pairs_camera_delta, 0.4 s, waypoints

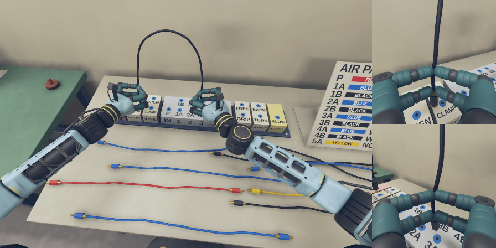R 47 -107 640, -46 -68 56, 88 -42 21, 0, tips 19 -6 108, 19 7 109, -19 7 108, -19 -8 109. L -160 -124 650, 48 -62 62, 87 40 -27, 0, tips 19 7 109, 19 -8 109, -19 -9 109, -19 9 109. Base. Head 0 54. Camera 611, 0 -58 -81

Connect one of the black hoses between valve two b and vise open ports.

R: position x=-24 y=-36 z=+37 rotation rx=-0.4 ry=+3.2 rz=+8.1 thumb thumb_x=+0 thumb_y=+9 thumb_z=-7 index index_x=+0 index_y=-14 index_z=-12 middle middle_x=+0 middle_y=-14 middle_z=-12 ring ring_x=+0 ring_y=+14 ring_z=-13 | L: position x=+24 y=-32 z=+36 rotation rx=+2.4 ry=+4.3 rz=-1.7 thumb thumb_x=+0 thumb_y=-4 thumb_z=-3 index index_x=+0 index_y=+4 index_z=-3 middle middle_x=+0 middle_y=+5 middle_z=-3 ring ring_x=+0 ring_y=-5 ring_z=-3 | base forward=+0 left=+0 turn_left=+0.0
